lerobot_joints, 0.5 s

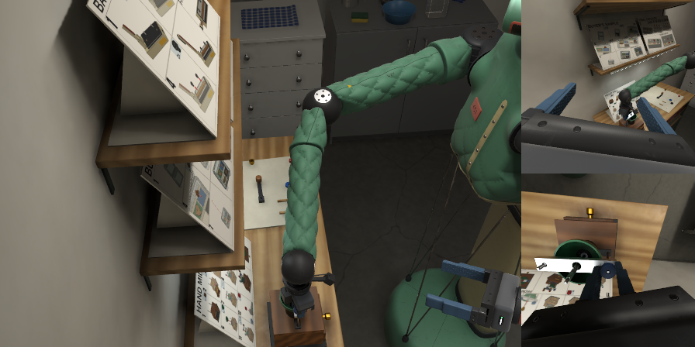R joints 86 -10 -105 67 92 -75 63, 748 362 203, 0 0 -100, -25 97 0, 25. L joints 1 54 54 123 104 -75 144, 528 610 683, 82 -55 -16, -57 -74 -35, 110. Torso joints 896. Base. Camera 862 1073 1495, -4 -70 -72, -99 10 -5
{"right_j1.pos": 86.2, "right_j2.pos": -10.2, "right_j3.pos": -104.6, "right_j4.pos": 66.6, "right_j5.pos": 91.9, "right_j6.pos": -75.1, "right_j7.pos": 62.8, "right_grip.pos": 23, "left_j1.pos": 1.2, "left_j2.pos": 53.7, "left_j3.pos": 54.3, "left_j4.pos": 122.8, "left_j5.pos": 104.2, "left_j6.pos": -74.5, "left_j7.pos": 144.4, "left_grip.pos": 100, "t1.pos": 895.8, "forward.pos": 0.0, "left.pos": 0.0, "turn_left.pos": 0.0}

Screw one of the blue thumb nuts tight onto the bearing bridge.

{"right_j1.pos": 86.9, "right_j2.pos": -10.4, "right_j3.pos": -105.7, "right_j4.pos": 66.7, "right_j5.pos": 92.8, "right_j6.pos": -74.2, "right_j7.pos": 124.6, "right_grip.pos": 0, "left_j1.pos": 1.1, "left_j2.pos": 53.6, "left_j3.pos": 54.3, "left_j4.pos": 122.9, "left_j5.pos": 104.2, "left_j6.pos": -74.6, "left_j7.pos": 144.3, "left_grip.pos": 100, "t1.pos": 897.1, "forward.pos": -0.1, "left.pos": 0.2, "turn_left.pos": 0.0}
